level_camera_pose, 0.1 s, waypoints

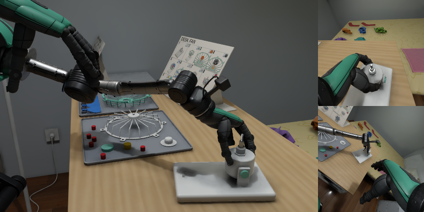R -167 121 448, -1 100 1, 92 0 39, 96, tips 15 -12 123, 21 106 124, 4 106 125, -13 107 122, -28 104 102. L 196 364 633, 26 86 -44, -78 -8 -62, 62, tips 15 -8 125, 24 -84 125, 7 -86 125, -10 -42 56, -22 -42 51. Base. Camera 442, 0 34 94, 100 1 0
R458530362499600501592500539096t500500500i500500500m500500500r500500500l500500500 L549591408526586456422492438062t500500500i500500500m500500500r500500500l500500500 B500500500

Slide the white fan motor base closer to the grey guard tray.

R458530362500600501592500538096 L541588406526586456421492439047t502467494i499519498m500519496
